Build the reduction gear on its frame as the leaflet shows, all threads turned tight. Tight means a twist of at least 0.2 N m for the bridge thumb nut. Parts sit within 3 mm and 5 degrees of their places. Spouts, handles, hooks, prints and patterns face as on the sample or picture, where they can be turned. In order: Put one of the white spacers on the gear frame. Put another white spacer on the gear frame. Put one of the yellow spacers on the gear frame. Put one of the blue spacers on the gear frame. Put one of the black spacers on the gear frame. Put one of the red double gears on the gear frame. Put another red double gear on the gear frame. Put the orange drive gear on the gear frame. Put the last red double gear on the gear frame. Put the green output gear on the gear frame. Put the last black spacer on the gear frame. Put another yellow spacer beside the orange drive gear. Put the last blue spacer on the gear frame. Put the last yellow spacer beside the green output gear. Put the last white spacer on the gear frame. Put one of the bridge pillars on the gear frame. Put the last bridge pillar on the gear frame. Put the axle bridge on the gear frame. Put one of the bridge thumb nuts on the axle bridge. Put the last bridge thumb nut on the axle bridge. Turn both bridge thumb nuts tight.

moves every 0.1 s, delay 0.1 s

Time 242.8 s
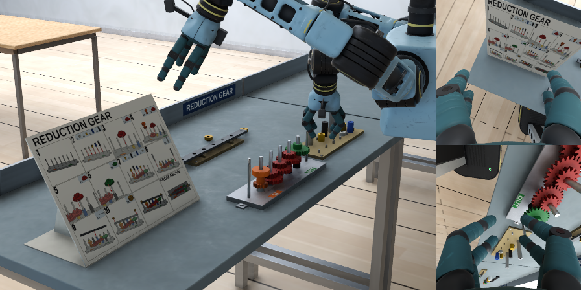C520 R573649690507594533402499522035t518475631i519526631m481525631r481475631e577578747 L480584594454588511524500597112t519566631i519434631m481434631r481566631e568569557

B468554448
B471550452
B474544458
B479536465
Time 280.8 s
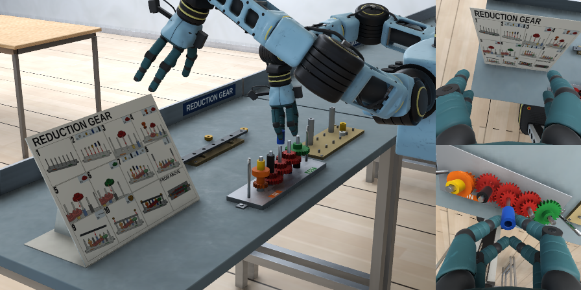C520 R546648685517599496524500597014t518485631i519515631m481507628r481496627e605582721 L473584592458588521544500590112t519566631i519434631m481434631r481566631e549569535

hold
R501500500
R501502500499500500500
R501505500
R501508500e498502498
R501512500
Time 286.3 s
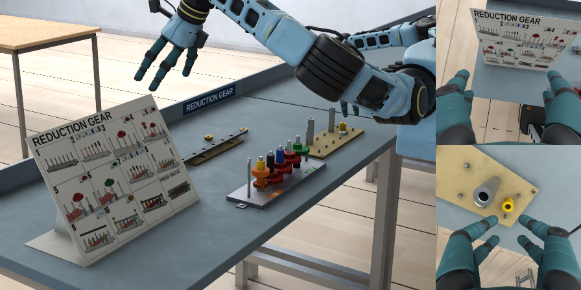C520 R608665793517598499508500600029t518477631i519523631m481523631r481477631e657593747 L473584592458588521544500590112t519566631i519434631m481434631r481566631e548569535

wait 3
R500499499
hold
R500499498
hold
hold
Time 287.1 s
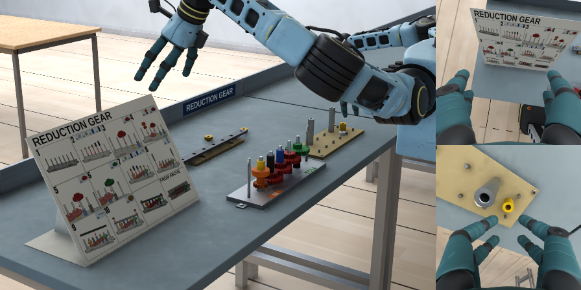C520 R608665793517598499508500600029t518477631i519523631m481523631r481477631e657593747 L473584592458588521544500590112t519566631i519434631m481434631r481566631e548569535

hold
R500508500
R500517500
R500523500
R500523500500500501500
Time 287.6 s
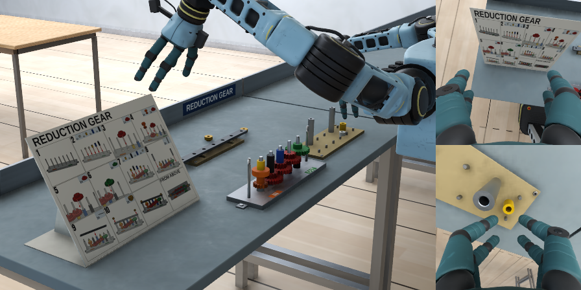C520 R608668793518598499508500600029t518477631i519523631m481523631r481477631e656594747 L473584592458588521544500590112t519566631i519434631m481434631r481566631e548569535

R500519500e492505500 Le500499501
R500514500
R501508499
hold
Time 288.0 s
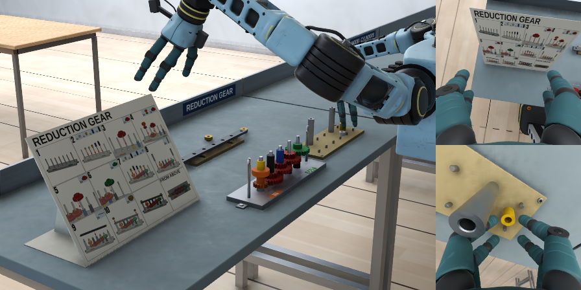C520 R607675793517599499508500600029t518477631i519523631m481523631r481477631e654596747 L473584592458588521544500590112t519566631i519434631m481434631r481566631e549569535

hold
R501499500
hold
hold
R500501499t500506500i500494500m500495500r500506500
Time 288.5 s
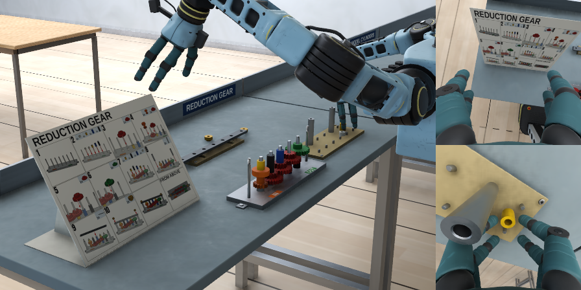C520 R607676793517599499508500600029t518477631i519523631m481523631r481477631e654596747 L473584592458588521544500590112t519566631i519434631m481434631r481566631e549569535

Rt500510500i500489500r500510500
R501501499t500505500i500495500m500495500r500505500
Rt500505500i500495500m500495500r500505500
Rt501500500i500500499m500495500r500504500
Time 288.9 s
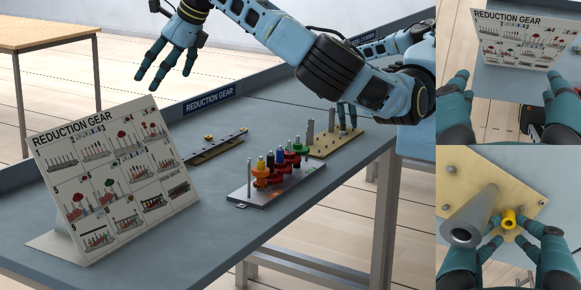C520 R607677793517599499508500600018t518483632i519518632m481518631r481484631e654597747 L473584592458588521544500590112t519566631i519434631m481434631r481566631e549569535

Rt500502499i500497499m500498499r500502499
Rt500507497i500488496m500492497r500509497
Rt500513495i500480492m500484493r500516493
Rt500516493i500475489m500480490r500519490
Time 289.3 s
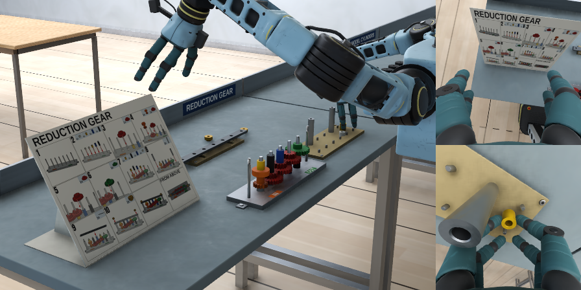C520 R607677793517599499508500600016t518485631i519517631m481512630r481490630e654597747 L473584592458588521544500590112t519566631i519434631m481434631r481566631e549569535

R500498499i500477489m500486492r500514492
R500488499i500476489m500487494
R500476499m500488494r500512494
R500462497500501500500
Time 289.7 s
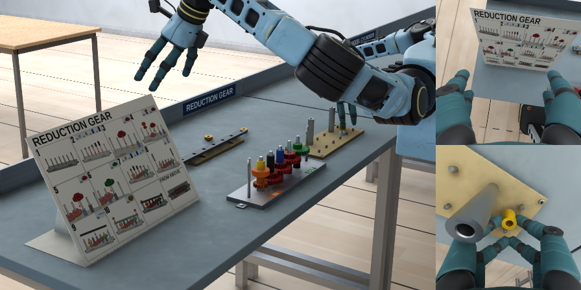C520 R607675793517599499508500600014t518486630i519516631m481506628r481495627e654596747 L473584592458588521544500590112t519566631i519434631m481434631r481566631e549569535

R499453494500502500500
R496452490
R494456487500502499500
R491462482499502499500e501485498
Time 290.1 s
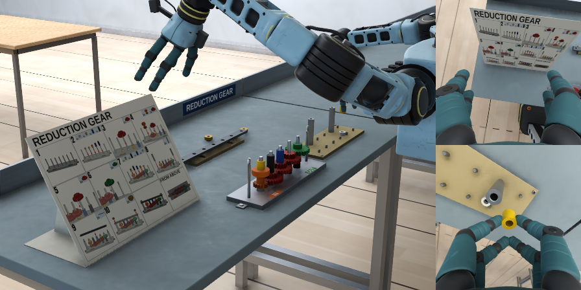C520 R606659791516599499509499600014t518486630i519516631m481506628r481495627e658592747 L473584592458588521544500590112t519566631i519434631m481434631r481566631e549569535

R487468476
R482476466499502500500
R477484456500502500500
R473489448500503500500
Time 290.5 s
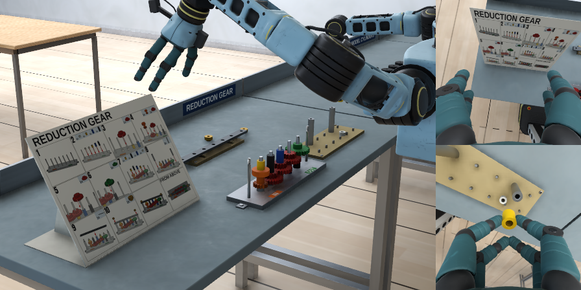C520 R601648782517599498511500599014t518486630i519516631m481506628r481495627e659587747 L473584592458588521544500590112t519566631i519434631m481434631r481566631e549569535

R470493444e488493499
R469494442499502500500e483490498
R468495441499503500500
R468495441
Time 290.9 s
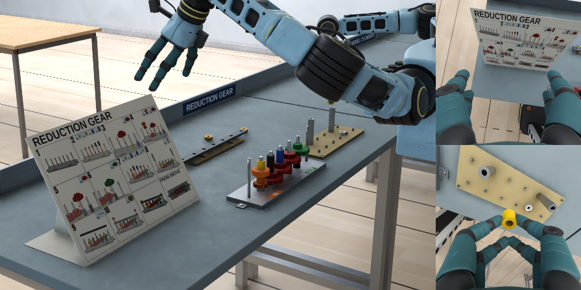C520 R590646762517599499514499599014t518486630i519516631m481506628r481495627e656584746 L473584592458588521544500590112t519566631i519434631m481434631r481566631e549568535

R468495441499503500500
R468495440
R468495440499503501500e466491492
R468495440
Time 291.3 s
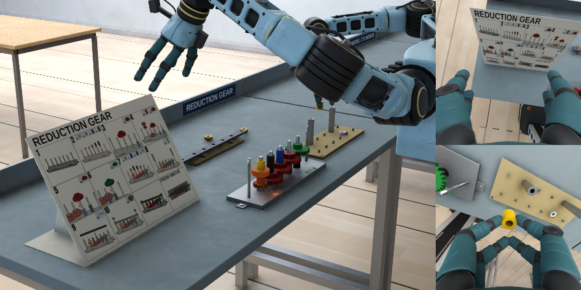C520 R578644741517598498517499599014t518486630i519516631m481506628r481495627e647582745 L473584592458588521544500590112t519566631i519434631m481434631r481566631e549569535

R468495441499503501500t500514495
R468495441499503500500
R468495441499503500500
R469496442i501475488e458494478
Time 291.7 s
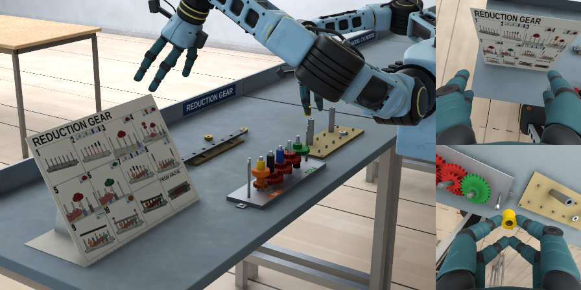C520 R567642721517598497521499598014t519486631i519516631m481506628r481495627e634579741 L473584592458588521544500590112t519566631i519434631m481434631r481566631e549569535

R470498444499502501500e459495475
R474505450499502501500
R478513458499502501500
R485522471499502501500
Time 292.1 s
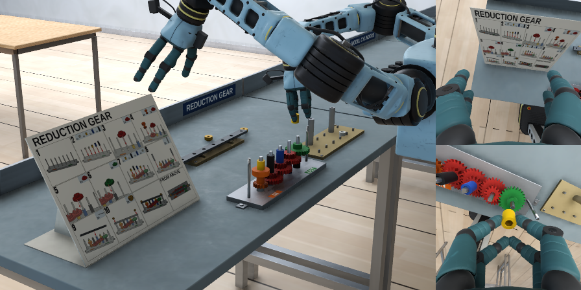C520 R556642701517598497523499597014t519486631i519516631m481506628r481495627e619577732 L473585592458588521544500590112t519566631i519434631m481434631r481566631e549569535

R491526483
R497520493
hold
hold
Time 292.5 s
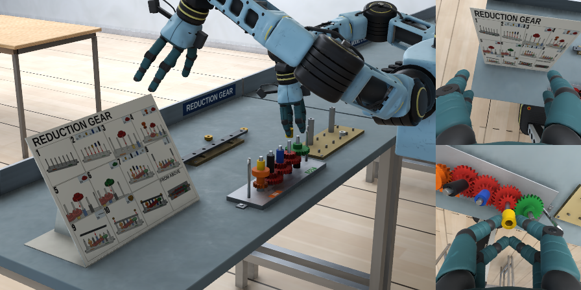C520 R553650695517598496524500597014t519486631i519516631m481506628r481495627e613581729 L473584592458588521544500590112t519566631i519434631m481434631r481566631e549569535

Ri501475489
Ri501475489
Rt500515494i501476489
Ri501476488
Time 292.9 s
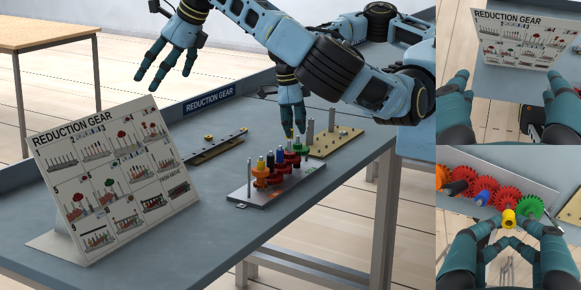C520 R553650695517599496524500597014t519486631i519516631m481506628r481495627e613581729 L473584592458588521544500590112t519566631i519434631m481434631r481566631e549569535

Ri501476488
R502500501i501476488
Ri501476488
Ri502476488
Ri502476488
R502499500i502476488
Ri502476488
R502500500i502476488
R502502498501501501500i502476488
R502505498i502476488
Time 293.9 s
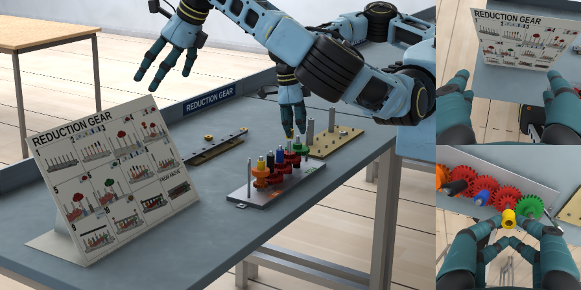C520 R553650695516599496524500597014t519486631i519516631m481506628r481495627e613581729 L473584592458588521544500590112t519566631i519434631m481434631r481566631e549569535

R502508498501500500500i502476488
R502514499i502475488
R501520500i502475488
R501522501i502476488
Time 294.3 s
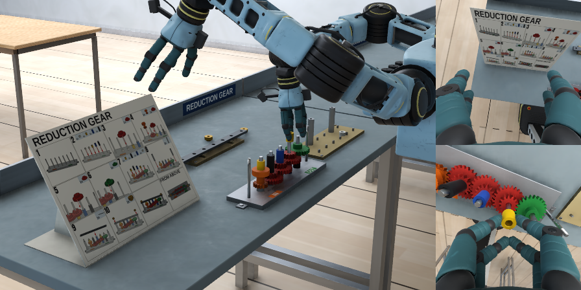C520 R553653695516599497525499597014t519486631i519516631m481506628r481495627e612583729 L473584592458588521544500590112t519566631i519434631m481434631r481566631e549569535

R502520501i502476488e497507499
R502514500500500501500i502476488
R502507500i502476488
Ri502476488
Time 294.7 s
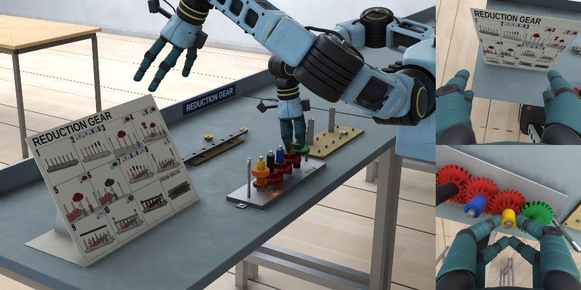C520 R553660695516599497525499597014t519486631i519516631m481506628r481495627e611585728 L473584592458588521544500590112t519566631i519434631m481434631r481566631e549569535

Ri502476488
Ri502476488
Ri502476488
Rt500508497i501487495m500494497r500506497
Rt500499500i500499500m500499500r500499500
R502499500t500498500i500502500m500502500r500498500
Rt500496500i500504500m500504500r500496500
Rt500493500i500507499m500510501r500490501
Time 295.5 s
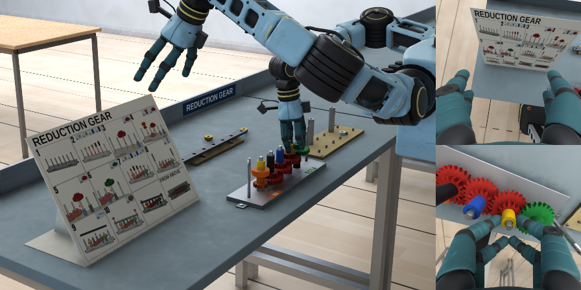C520 R553661695516599497525499597018t519483631i519518632m481508628r481493628e611585728 L473584592458588521544500590112t519566631i519434631m481434631r481566631e549569535

Rt500493500i500507499m500511502r500488502
R501493501t500496500i500503500m500510503r500489503
R501482501t500499500m500507502r500492502
R502470502
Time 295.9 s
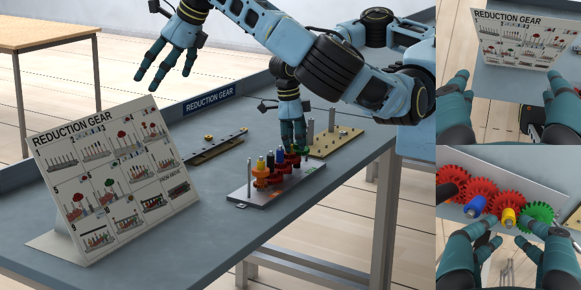C520 R553659695516599497525499597030t519477631i519524631m481519630r481482630e611585728 L473584592458588521544500590112t519566631i519434631m481434631r481566631e549569535

R504462503m500503501
R508463509r500498500
R512470517
R519479529m500501500e523489514
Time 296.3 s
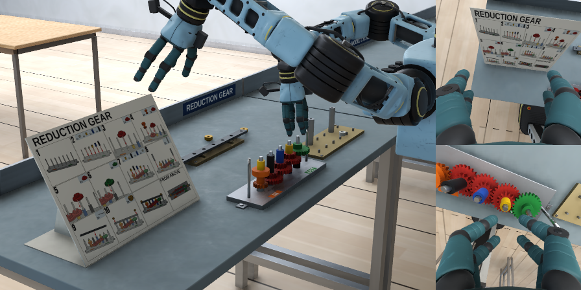C520 R554647697515599497525499597030t519477631i519523631m481522631r481478631e614580730 L473584592458588521544500590112t519566631i519434631m481434631r481566631e549569535

R526488540e531493519
R531494549e537498522
R534498553e540502522
R535499554500500499500e541505520
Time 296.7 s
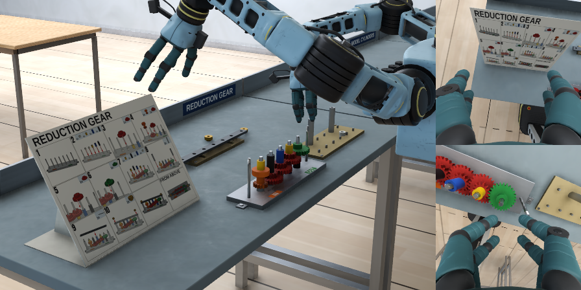C520 R563643711515599497525499597030t519477631i519523631m481523631r481478631e625578736 L473584592458588521544500590112t519566631i519434631m481434631r481566631e549569535

R536500554e541506517
R536501555e539507514
R536501555e538506511
R535501555e536505508
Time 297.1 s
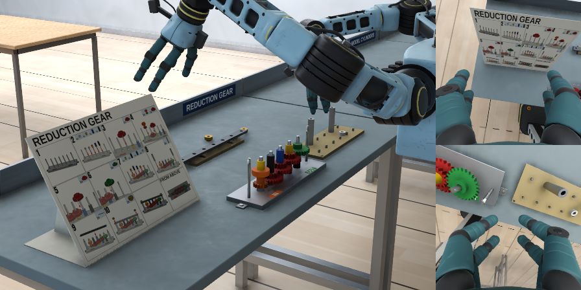C520 R575643731516599496525500597030t519477631i519523631m481523631r481478631e640579743 L473584592458588521544500590112t519566631i519434631m481434631r481566631e549569535

R535501555500500499500
R535500555
R535501555
R535501555
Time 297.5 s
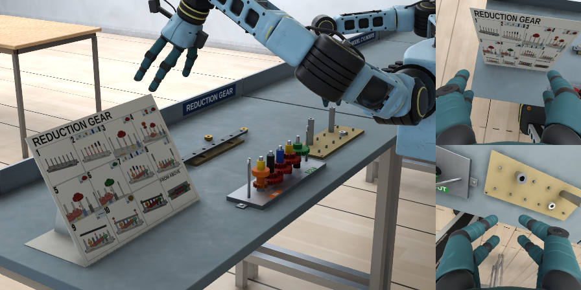C520 R587643750516599496525500597030t519477631i519523631m481523631r481478631e653582746 L473584592458588521544500590112t519566631i519434631m481434631r481566631e549569535

R535502554
R532505550
R527511542e510505500
R521518533e505504500
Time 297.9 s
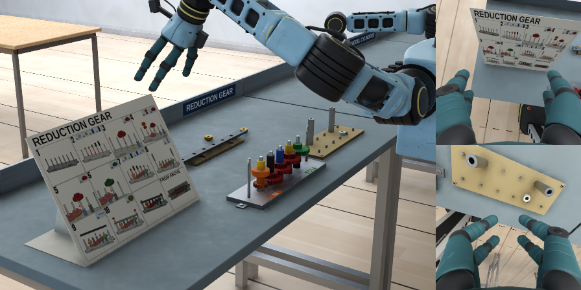C520 R599644769516599495525501597030t519477631i519523631m481523631r481478631e662585746 L473584592458588521544500590112t519566631i519434631m481434631r481566631e549569535

R516525525
R512531518
R509536512
R506538507
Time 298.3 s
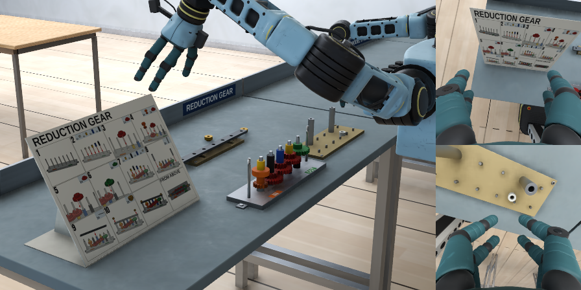C520 R604654777517598496525500597030t519477631i519523631m481523631r481478631e663588746 L473584592458588521544500590112t519566631i519434631m481434631r481566631e549569535

R504537504
R502528502
R501516500
hold
